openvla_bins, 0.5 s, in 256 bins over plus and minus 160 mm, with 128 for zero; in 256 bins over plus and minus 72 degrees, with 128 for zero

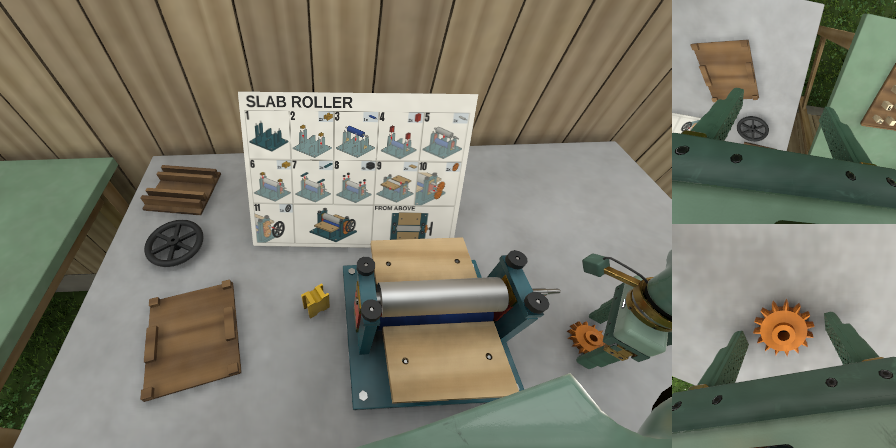R 437 193 525, -1 62 79, 62 -61 49, 85. L -398 90 260, 0 59 81, -100 -1 1, 85. Base. Head -16 52. Camera 551, 0 -61 -79

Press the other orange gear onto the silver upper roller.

128 129 129 128 128 128 105 128 128 128 128 128 128 198 128 128 128 128 128
